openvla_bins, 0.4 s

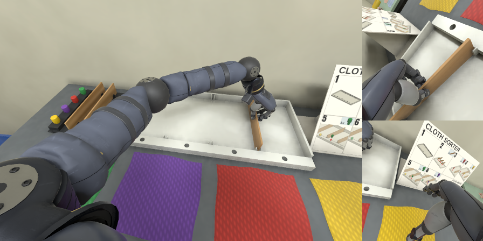R 461 91 373, 0 70 72, 53 -61 59, 96, tips 15 -12 123, 21 106 124, 4 106 125, -13 107 122, -28 104 102. L 294 -11 669, -4 56 83, -95 -28 14, 0, tips 16 -38 124, 20 -54 125, 6 -52 125, -12 -50 120, -28 -51 109. Base. Head 32 46. Camera 519, 0 -70 -72

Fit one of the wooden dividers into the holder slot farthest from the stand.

128 128 128 128 128 128 255 128 128 128 128 128 128 128 128 128 128 128 128 128 128 128 128 123 122 128 128 129 0 128 128 128 128 128 128 128 128 128 128 128 128 128 128 128 128 128 128 128 128
